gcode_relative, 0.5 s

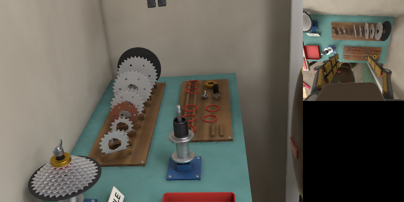R 503 -198 361, -1 2 -100, -2 -100 -1, 100. Base. Camera 446 867 577, 9 -90 -43, -99 -4 -12

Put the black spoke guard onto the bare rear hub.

G91 G1 X38.8 Y-94.6 Z-59.7 A0.5 B0.2 C-1.2 S32.6
